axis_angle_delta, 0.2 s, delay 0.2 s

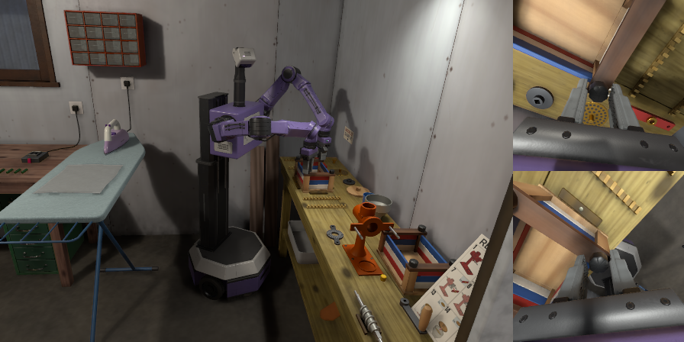R 475 -59 122, 0 0 -100, -20 -98 0, 34. L 484 186 120, 0 0 -100, -72 69 0, 33. Base. Camera 873 -1642 760, -37 85 -38, 91 41 4

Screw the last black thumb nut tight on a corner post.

right position: 0.0 0.0 -0.1; rotation: 0.00 0.00 1.00 21.8; gripper: 1.6
left position: 0.0 0.0 -0.1; rotation: 0.00 0.00 1.00 22.1; gripper: 0.0
base: 0.0 0.0 0.0
